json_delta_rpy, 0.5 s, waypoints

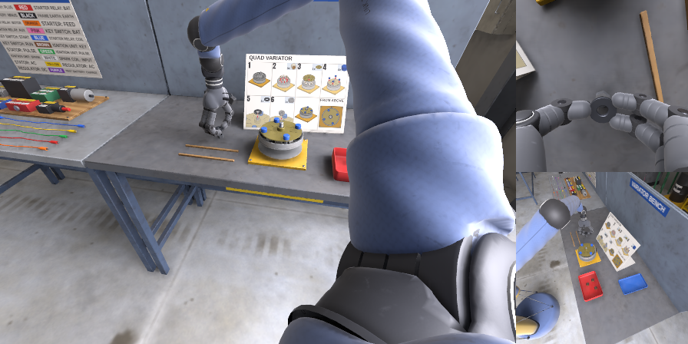R 823 -508 29, 0 0 -100, -24 97 0, 24, tips 0 -25 158, 15 22 160, -15 21 160. Base. Head -43 39. Camera 119 -65 483, 57 -53 -63, -68 -73 0

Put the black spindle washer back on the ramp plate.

{"arm": {"position": {"x": -59.4, "y": -24.0, "z": 69.6}, "grip": 0.06, "thumb": {"thumb_x": 0.0, "thumb_y": 7.0, "thumb_z": -2.9}, "index": {"index_x": 0.0, "index_y": -6.0, "index_z": -2.0}, "middle": {"middle_x": 0.0, "middle_y": -6.0, "middle_z": -2.0}}}
